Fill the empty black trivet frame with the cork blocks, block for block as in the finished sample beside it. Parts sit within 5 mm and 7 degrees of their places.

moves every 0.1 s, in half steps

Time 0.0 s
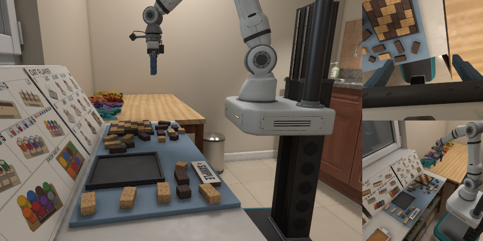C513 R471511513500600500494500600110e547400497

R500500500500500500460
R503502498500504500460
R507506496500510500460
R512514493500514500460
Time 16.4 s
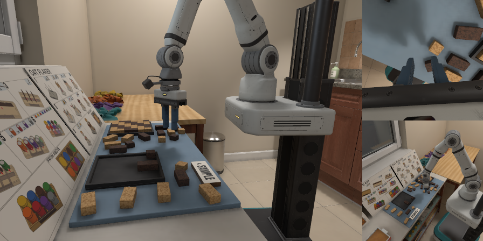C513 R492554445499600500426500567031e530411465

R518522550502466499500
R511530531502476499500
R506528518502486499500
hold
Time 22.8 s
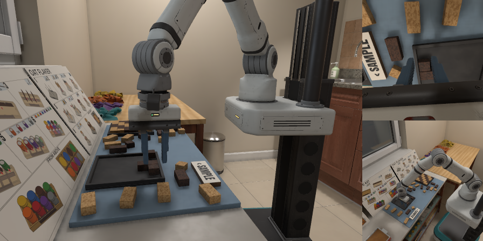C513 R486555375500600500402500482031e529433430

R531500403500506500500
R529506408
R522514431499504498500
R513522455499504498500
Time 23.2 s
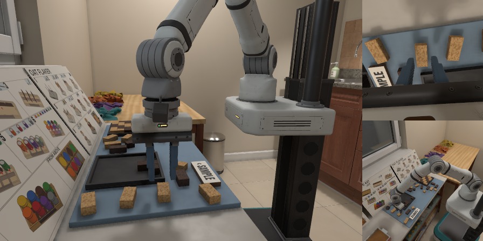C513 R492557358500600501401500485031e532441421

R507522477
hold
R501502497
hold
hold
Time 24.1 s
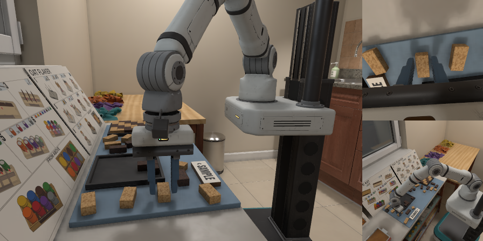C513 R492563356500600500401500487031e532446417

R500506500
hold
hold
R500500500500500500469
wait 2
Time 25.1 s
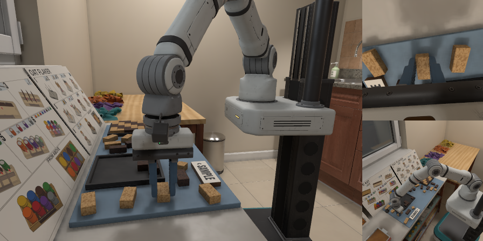C513 R492564356500600500401500487024e532447417

R500460500
R497446511
R491452528500498500500
R478468553
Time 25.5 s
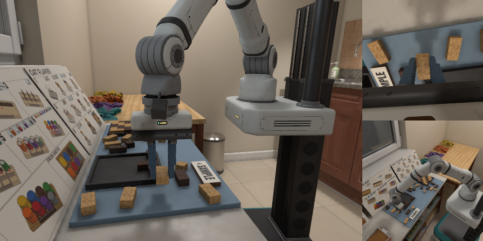C513 R491554360500600500401500486024e533440421

R466478576500496500500
R461486595
R458494602501496502500
R458498602501496502500
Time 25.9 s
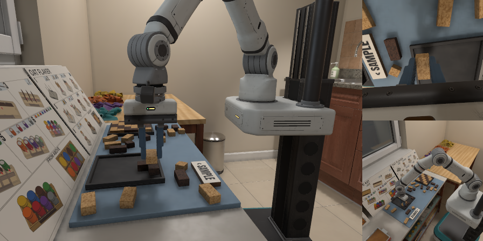C513 R483552379499600500401499483024e529432431

R456502603500496500500
R459504596500496500500
R466510583
R476516561
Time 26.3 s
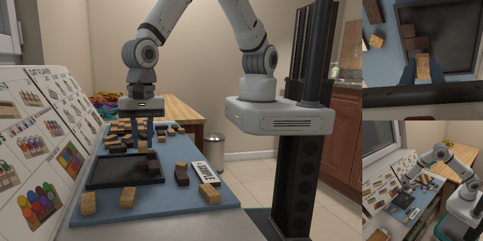C513 R475554397500600499402500481024e524428440

R484522540501498502500
R492520521
hold
hold
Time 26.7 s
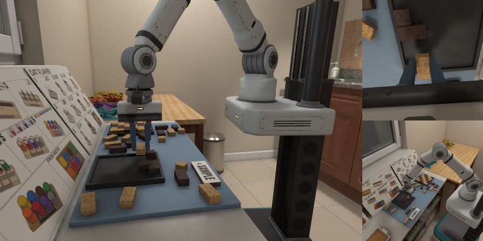C513 R474557401499600500402499480024e522429442

R500498500
hold
R500502500
R502508499500498500500
R502518499
R503524501
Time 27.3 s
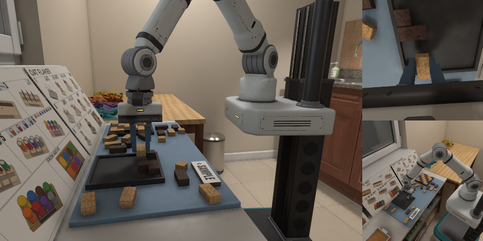C513 R474558401499600500402499479024e521430441

R501524502
R501518502
R500510500
hold
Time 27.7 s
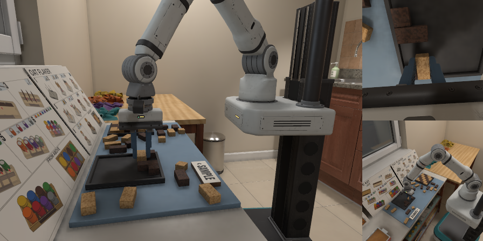C513 R474562401499600500402499479024e520432440

R500500500
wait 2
R500500500500500500510
R500500500500500500507
hold
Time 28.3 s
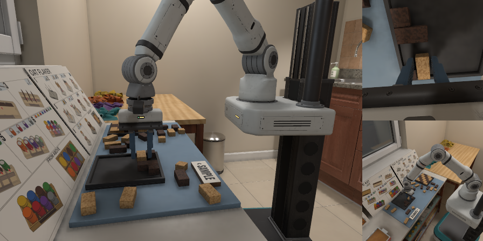C513 R474562401499600500402499479034e520432440

hold
R500488500
R500468500
R504456511
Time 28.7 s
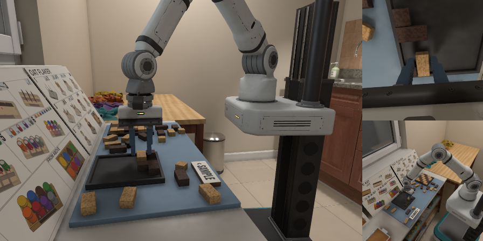C513 R474558401499600500402499479031e521430441

R511460526
R521474551
R527482573
R532488590
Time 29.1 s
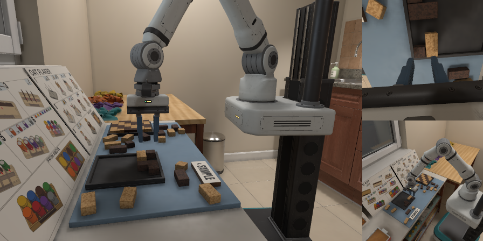C513 R478553413499600499402499479031e524423447

R536494597
R537500599502502499500
R537500599
R536500597
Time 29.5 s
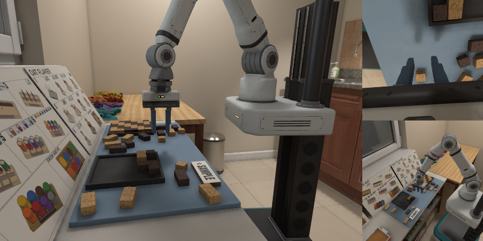C513 R486553433499600500402499480031e527416457

R537500599
R537500599
R536498600
R536500597
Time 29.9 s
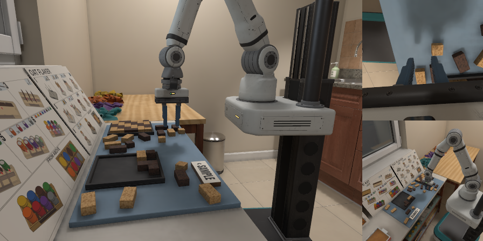C513 R493553453499600500402499480031e530410468

R536502597500502500500
R532506590
R528514579
R523522558
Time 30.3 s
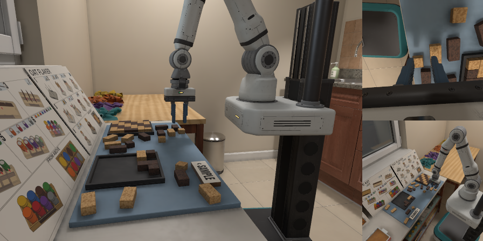C513 R500555470499600499402499481031e530408477

R515530537
R508526521
hold
R501504502
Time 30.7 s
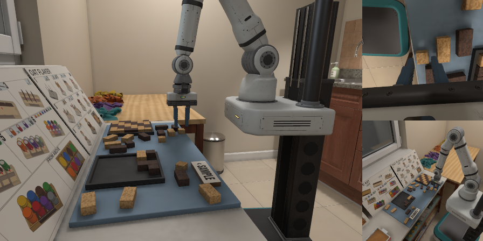C513 R501559474499600499402499481031e526410479

hold
hold
R500512500
R500522500
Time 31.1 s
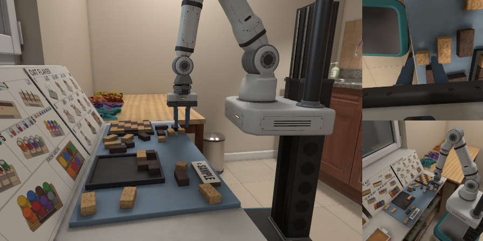C513 R502561474499600500402499481031e525411479

R499524498
R497516499
R500508500
hold
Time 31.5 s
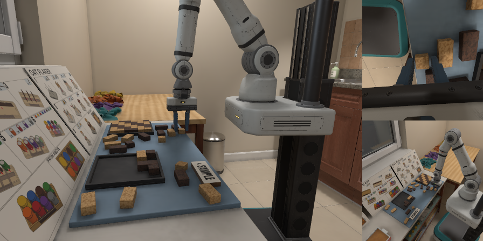C513 R501564474499600500402499481031e521414478

hold
hold
R501500502500498500469
hold
hold
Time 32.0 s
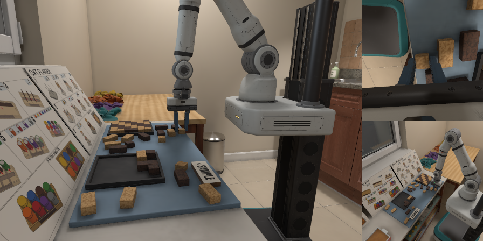C513 R501564474499600500402499480025e521414478

hold
hold
hold
R500486500
R500460500
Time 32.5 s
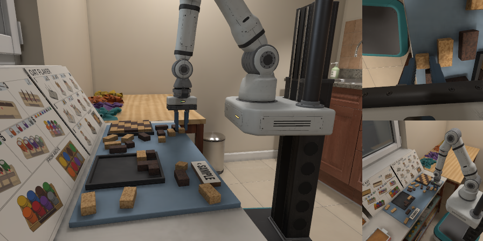C513 R501562474499600500402499480024e522413478

R500446488
R498452469
R490468441
R484480414
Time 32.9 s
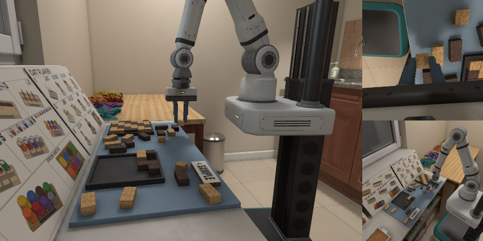C513 R500553466499600500402499480024e532407477

R482488395
R481496386
R483500385
R483500385
